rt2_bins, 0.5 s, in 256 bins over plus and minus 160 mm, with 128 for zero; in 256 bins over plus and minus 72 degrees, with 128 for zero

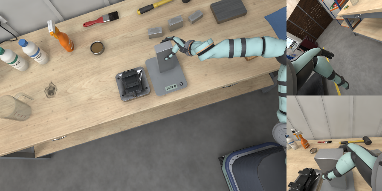R 455 -714 215, 80 -4 -60, -12 -99 -9, 68, tips 13 -1 104, 17 81 105, 3 79 106. L 478 -9 239, 0 0 -100, -100 0 0, 81, tips 13 10 103, 18 -89 104, 3 -90 105. Camera 554 -249 1105, 5 -31 -95, -95 27 -14

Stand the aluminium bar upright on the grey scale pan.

0 97 127 174 128 128 128 41 128 128 128 128 127 129 128 128 128 128 128 128 128 128 128 0 128 128 128 128 128 128 128 128 128
